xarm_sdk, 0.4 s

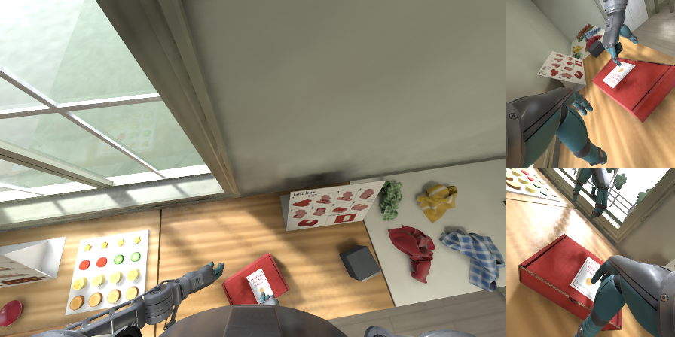R -57 -65 111, -5 -2 -100, 87 49 -5, 67, tips 11 -16 121, 15 88 126, 6 43 72, -10 40 64. L 74 178 173, 13 5 -99, -31 95 1, 78, tips 15 0 125, 23 -93 126, 6 -93 125, -10 -40 66. Base. Head 0 69. Camera 216 0 965, 36 0 -93, 0 -100 0
right.set_servo_cartesian([-56.8, -65.4, 111.1, -176.9, -0.2, 119.3])
right.set_gripper_position(595)
right.move_thumb(11.3, -16.3, 121.2)
right.move_index(14.7, 88.4, 125.7)
right.move_middle(6.2, 43.4, 72.1)
right.move_ring(-9.9, 40.5, 64.0)
left.set_servo_cartesian([74.2, 177.7, 172.5, 179.7, 7.9, -161.8])
left.set_gripper_position(690)
left.move_thumb(15.3, -0.4, 124.5)
left.move_index(23.4, -93.2, 125.9)
left.move_middle(6.3, -93.5, 125.4)
left.move_ring(-9.9, -40.5, 65.8)
base.move(0.0, 0.0, 0.0)
head.move(0.0, 68.7)

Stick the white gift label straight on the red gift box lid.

right.set_servo_cartesian([-67.1, -70.3, 92.3, -176.8, -0.2, 119.2])
right.move_thumb(11.4, -16.4, 121.5)
right.move_index(14.2, 88.6, 125.3)
right.move_middle(6.2, 43.4, 72.2)
right.move_ring(-9.9, 40.8, 64.3)
left.set_servo_cartesian([73.9, 178.0, 172.4, 179.6, 7.9, -161.8])
left.set_gripper_position(694)
left.move_thumb(15.3, -0.2, 124.8)
left.move_index(23.4, -93.4, 125.8)
left.move_middle(6.3, -93.6, 125.4)
left.move_ring(-9.9, -40.5, 65.9)
base.move(0.0, -0.2, 0.0)
head.move(0.0, 68.6)
